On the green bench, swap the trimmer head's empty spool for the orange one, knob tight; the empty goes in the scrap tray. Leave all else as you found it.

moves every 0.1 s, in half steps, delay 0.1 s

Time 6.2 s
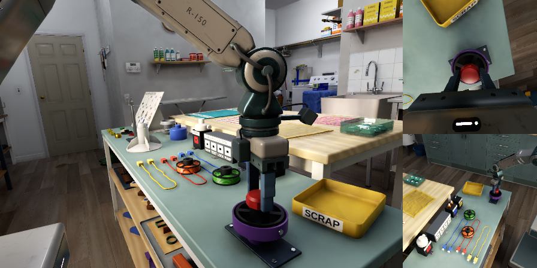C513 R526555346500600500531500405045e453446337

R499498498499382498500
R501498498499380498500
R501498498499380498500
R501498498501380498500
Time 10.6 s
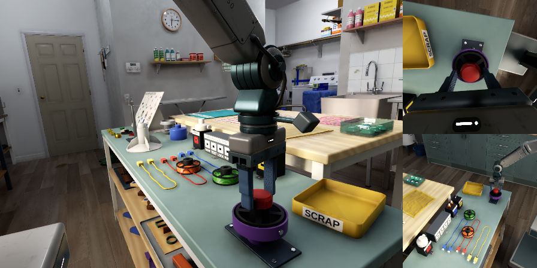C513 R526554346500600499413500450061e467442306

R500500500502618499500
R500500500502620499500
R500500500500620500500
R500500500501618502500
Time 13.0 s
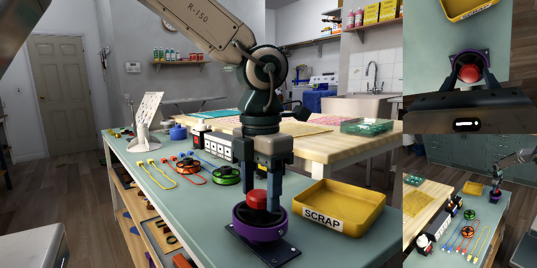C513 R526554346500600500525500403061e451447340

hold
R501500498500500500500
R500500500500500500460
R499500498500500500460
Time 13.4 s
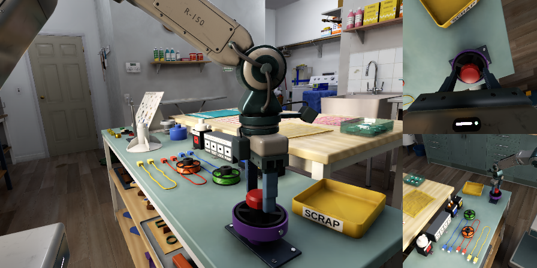C513 R526554346501600500519500402061e451447340

R500500500500500500460
R500500500500500500490
R500500500500492500490
R500498500500452500490
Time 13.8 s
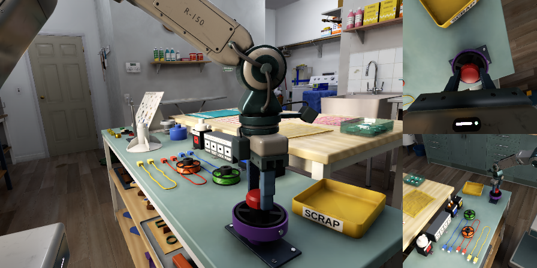C513 R526554346501600500520500402046e451447340

R500498500500410500500
R500496500500386500500
R500494500499382498500
R500492500499382498500
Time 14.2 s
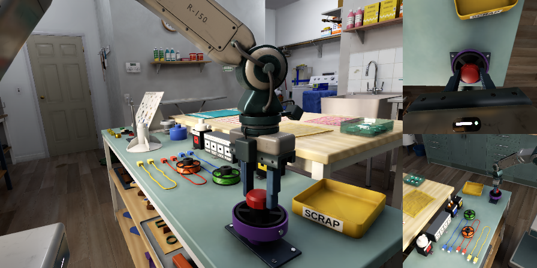C513 R526554346500600500573500432046e454444333

R500492500501380498500
R500490500501380498500
R502490499501380498500
R502490499501382498500
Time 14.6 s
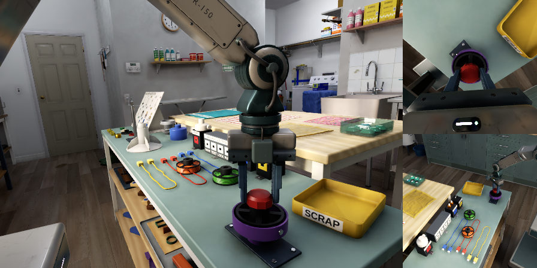C513 R525554346499600500600501509045e456443327

R502490499501382498500
R502490499501382498500
R502490499503380497500
R502490499503380497500
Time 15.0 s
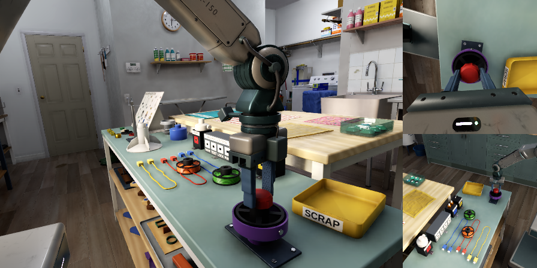C513 R525554346499600499560501580045e459442322

R502490499504382499500
R502490501504382499500
R502490501504380499500
R502490501504380499500
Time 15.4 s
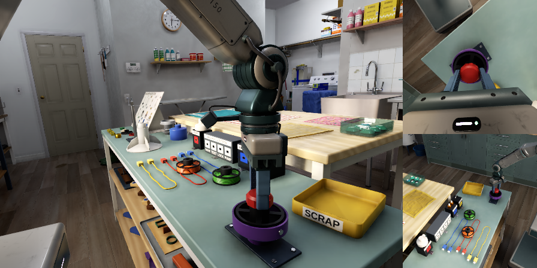C513 R525554346499600499481501598045e461441317

R502490501502382499500
R502490501502382499500
R502490501502382499500
R502490501502380499500
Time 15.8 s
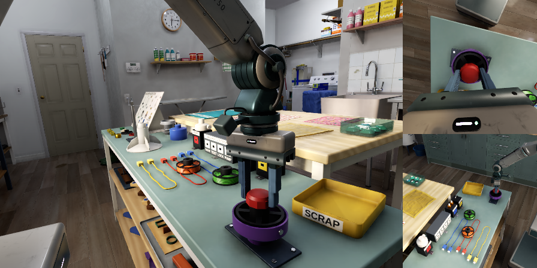C513 R525554345500600498414501552045e463441312

R502490501502380501500
R502490501502382501500
R502490501501382502500
R501490502501380502500
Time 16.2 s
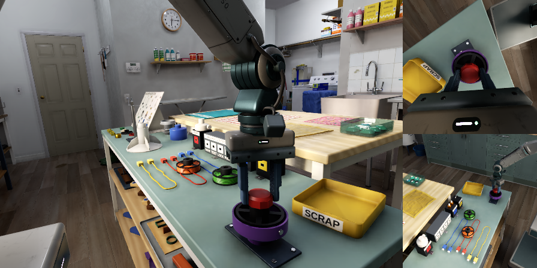C513 R526554345501600499404500471045e465441307

R501490502501380502500
R501490502501382502500
R501490502499382502500
R500492500498380501500
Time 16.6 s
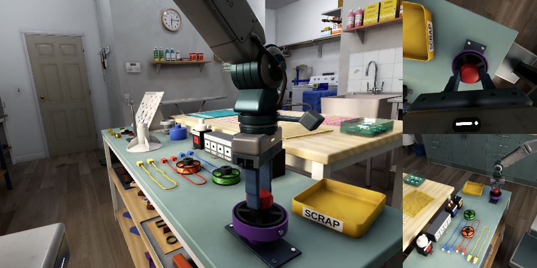C513 R526554345501600500457500410045e468442302

R500492500498388501500
R500492500498428501500
R500492500498470501500
hold
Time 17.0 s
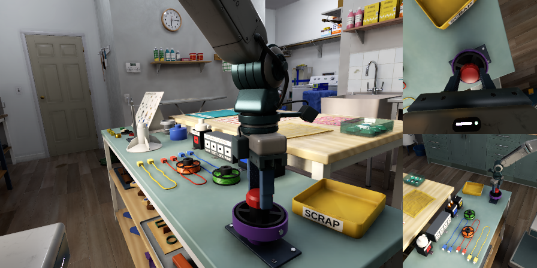C513 R526554346500600501519500402045e470443298

hold
R500492500498502501516
hold
hold
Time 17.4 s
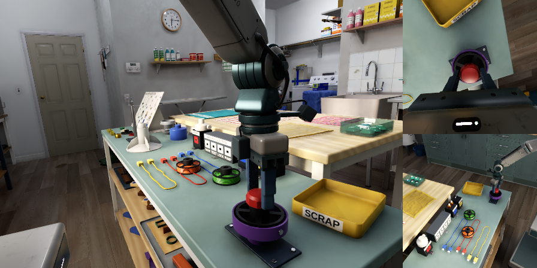C513 R526553346501600501520500402061e470443298

hold
R498502499500508500500
R498500499500546500500
R500500500500590500500
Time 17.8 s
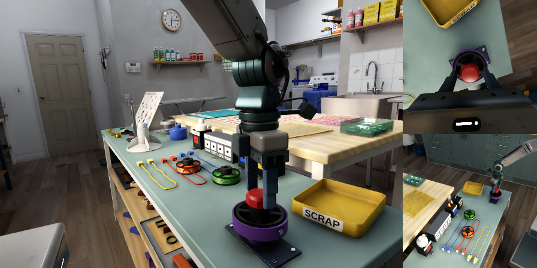C513 R526553345500600500515500401061e470443299

R500500500500614500500
R500500500500618500500
R499500498500618500500
R500500500502620499500
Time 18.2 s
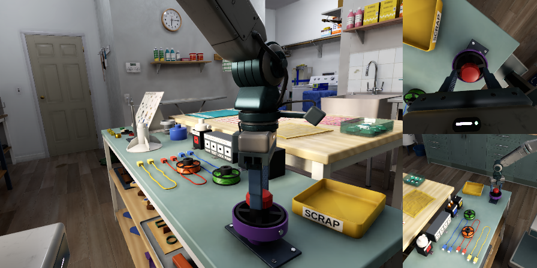C513 R526553345500600500441500419061e467442304

R500500500502620499500
R500500500500618500500
R500500500500618500500
R500500500500618500500e486498531
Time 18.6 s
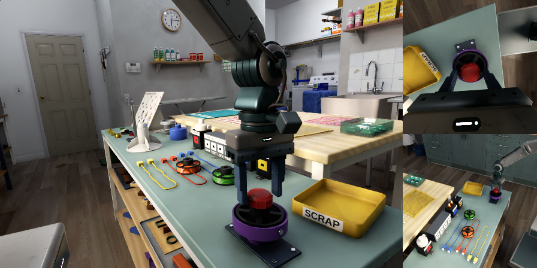C513 R526553345500600500401500490061e464441309

R499500498501620502500
R500500500501620502500
R500500500500618500500
R500500500500618500500
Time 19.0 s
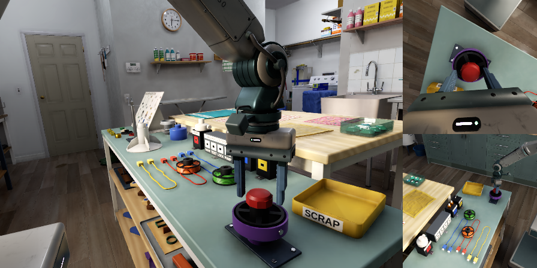C513 R526553345500600500426500567061e462441315

R500500500500618500500
R500502500501620502500
R500500500501620502500
R500500500500618500500
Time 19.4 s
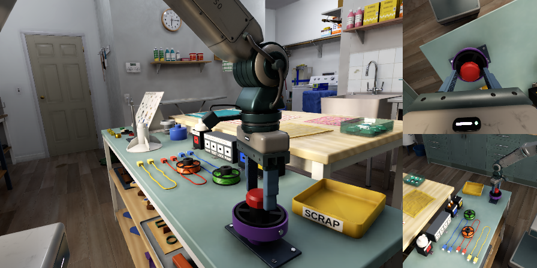C513 R526553346499600500501500600061e460441319

R499500498500618500500
R498502501500618500500
R500502500501620502500
R500502500501620502500
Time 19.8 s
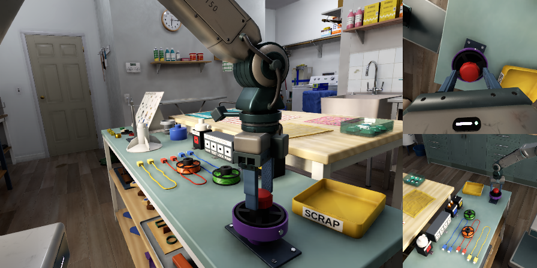C513 R526554346500600500574500567061e457442324

R502500499500618500500
R500500500500618500500
R500500500500618500500
R499502498501620502500e486512537
